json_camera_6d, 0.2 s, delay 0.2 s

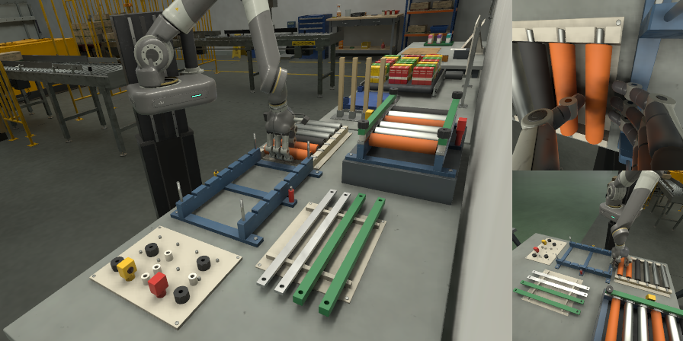R 114 -77 1229, 21 75 63, -49 63 -60, 44, tips 0 -35 175, 30 33 178, 0 33 178, -30 33 178. Base. Camera 538, -8 -89 -45
{"arm": {"position": [0.114, -0.077, 1.229], "rotation": [0.844, 0.182, -0.505, -0.493, 0.634, -0.595], "gripper": 0.044, "thumb": [0.000, -0.035, 0.175], "index": [0.030, 0.033, 0.178], "middle": [0.000, 0.033, 0.178], "ring": [-0.030, 0.033, 0.178]}, "base": [0.000, 0.000, 0.000]}

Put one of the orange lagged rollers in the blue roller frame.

{"arm": {"position": [0.114, -0.077, 1.229], "rotation": [0.843, 0.181, -0.506, -0.493, 0.634, -0.595], "gripper": 0.037, "thumb": [0.000, -0.031, 0.175], "index": [0.030, 0.029, 0.178], "middle": [0.000, 0.029, 0.178], "ring": [-0.030, 0.029, 0.178]}, "base": [0.000, 0.000, 0.000]}
